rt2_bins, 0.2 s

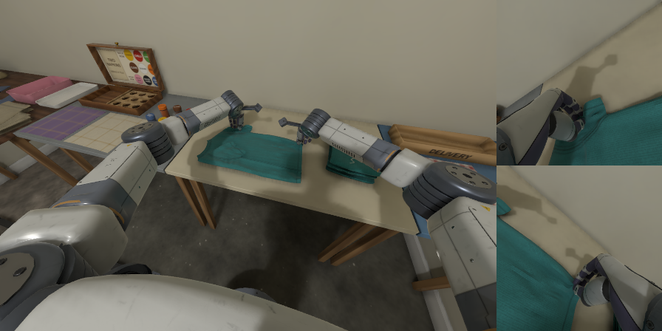R 737 -44 31, 12 1 -99, 99 3 12, 0, tips 15 44 122, 20 56 125, 4 58 125, -12 52 122, -28 53 109. L 784 248 15, 3 1 -100, -98 -21 -3, 0, tips 15 -45 121, 21 -59 125, 4 -57 124, -12 -53 122, -28 -54 110. Base. Camera 125 21 512, 64 18 -74, 27 -96 0

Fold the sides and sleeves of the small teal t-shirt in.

0 127 128 130 127 125 128 255 128 128 128 128 128 128 128 128 128 128 128 128 128 128 128 127 128 133 128 125 126 255 128 128 128 128 128 128 128 128 128 128 128 128 128 128 128 128 128 128
